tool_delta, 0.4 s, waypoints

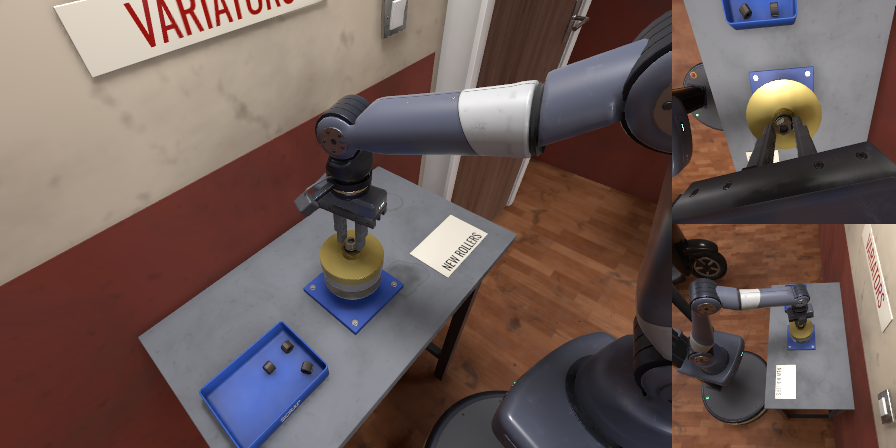R -2 474 431, -1 100 0, -84 -1 54, 27. Camera 631, -4 71 70, 100 6 0

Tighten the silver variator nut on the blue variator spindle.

R501500500501500415500
